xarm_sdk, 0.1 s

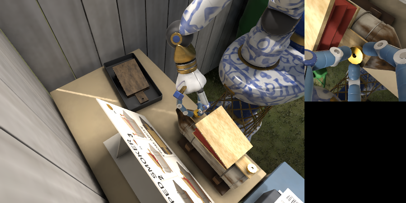R 435 74 162, -1 52 -85, 3 -85 -52, 22, tips 0 -15 142, 19 10 146, -20 9 145. Base. Camera 731 279 719, -29 -47 -83, -85 53 -1
arm.set_servo_cartesian([434.9, 73.9, 161.7, -148.4, -0.5, 2.0])
arm.set_gripper_position(132)
arm.move_thumb(0.0, -14.5, 142.4)
arm.move_index(18.5, 9.8, 145.5)
arm.move_middle(-19.6, 9.4, 145.3)
base.move(0.0, 0.0, 0.0)

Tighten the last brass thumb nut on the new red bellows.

arm.set_servo_cartesian([436.0, 74.8, 161.3, -149.4, -0.2, 26.0])
arm.set_gripper_position(149)
arm.move_thumb(0.0, -18.5, 144.4)
arm.move_index(19.5, 10.8, 146.5)
arm.move_middle(-19.6, 10.4, 146.3)
base.move(-0.1, 0.0, 0.0)
